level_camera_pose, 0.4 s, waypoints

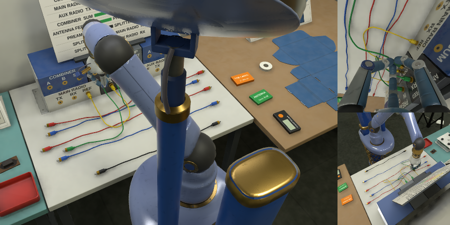R -234 884 972, -2 100 9, -34 -9 94, 4, tips 0 -9 144, 10 4 145, -10 3 145. Base. Camera 1024, 1 73 68, 100 -2 0
R441721493498600509466491594004t500500500i500500500m500500500 B500500500

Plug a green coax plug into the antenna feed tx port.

R434724499497600508452492587000t500507496i485494491m515494491
